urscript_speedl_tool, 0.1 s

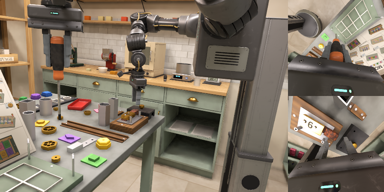R -20 287 1041, 0 100 0, -35 0 94, 50. L -201 59 517, 0 100 0, -98 0 -17, 29. Base. Camera 388, 2 24 97, 100 -7 0

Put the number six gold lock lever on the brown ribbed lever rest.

speedl(in_tool([0.139, -0.102, 0.007, 0.02, 0.02, -1.54]), a=5) # right
rq_move(139) # right
speedl(in_tool([0.000, 0.000, 0.000, 0.00, 0.00, 0.00]), a=5) # left
rq_move(255) # left
set_base([0.000, 0.000, 0.00])
